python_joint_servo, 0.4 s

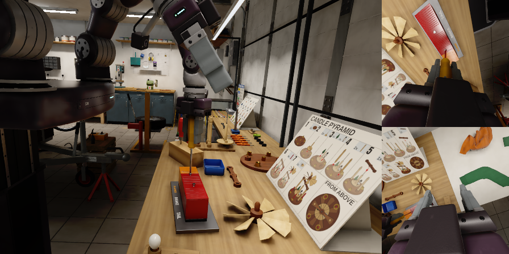R joints 11 -9 28 122 2 5 -2, 438 -262 380, 56 -10 -82, -18 -98 0, 70. L joints -23 25 34 95 1 26 -100, 403 39 202, 0 -1 -100, -84 54 -1, 27. Torso joints 871. Base. Camera 388 -634 386, 1 98 -22, 100 0 5
right.servo_j([0.191, -0.161, 0.487, 2.122, 0.028, 0.091, -0.035])
right.gripper.move(0.070)
left.servo_j([-0.408, 0.433, 0.589, 1.654, 0.014, 0.461, -1.749])
left.gripper.move(0.027)
torso.move(0.871)
base.move(0.000, 0.000, 0.000)

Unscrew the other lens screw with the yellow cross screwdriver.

right.servo_j([0.191, -0.160, 0.485, 2.121, 0.022, 0.093, -0.030])
left.servo_j([-0.407, 0.430, 0.595, 1.664, 0.014, 0.436, -0.946])
left.gripper.move(0.000)
